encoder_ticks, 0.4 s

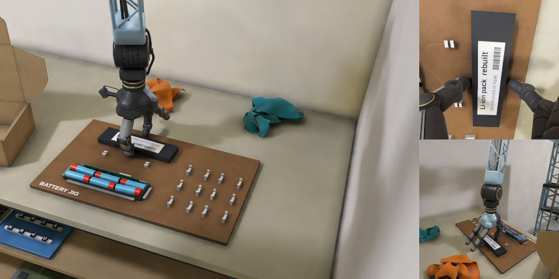R joints 16 90 8 76 -34 15 25, 704 -114 37, 1 0 -100, 99 -15 1, 71, tips 0 -48 176, 30 125 157, 0 46 178, -30 124 157. Torso joints 933. Camera -275 -498 839, 78 14 -61, 21 -98 4
2233,3076,2144,2915,1665,2223,2332,71,0,-48,176,30,125,157,0,46,178,-30,124,157,933

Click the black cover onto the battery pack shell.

2232,3076,2144,2916,1665,2221,2333,60,0,-43,176,30,124,158,0,41,178,-30,125,157,933
